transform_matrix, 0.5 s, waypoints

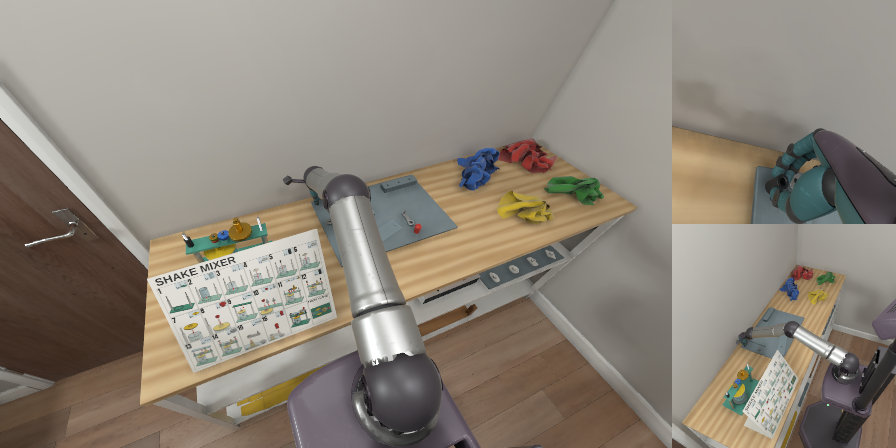R 812 -109 44, 0 0 -100, 92 -40 0, 10, tips 15 33 124, 24 57 125, 6 58 125, -9 40 60, -21 39 54. Base. Camera 17 124 833, 61 -24 -75, -37 -93 0
matrix: 0.403 0.915 0.004 0.812 0.915 -0.403 -0.004 -0.109 -0.002 0.005 -1.000 0.044; gripper: 0.010; thumb: 0.015 0.033 0.124; index: 0.024 0.057 0.125; middle: 0.006 0.058 0.125; ring: -0.009 0.040 0.060; little: -0.021 0.039 0.054
base: 0.000 0.000 0.000

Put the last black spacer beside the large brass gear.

matrix: 0.403 0.915 -0.004 0.812 0.915 -0.403 -0.001 -0.109 -0.002 -0.003 -1.000 0.075; gripper: 0.000; thumb: 0.016 0.044 0.121; index: 0.023 0.052 0.124; middle: 0.006 0.053 0.124; ring: -0.010 0.041 0.057; little: -0.021 0.041 0.052
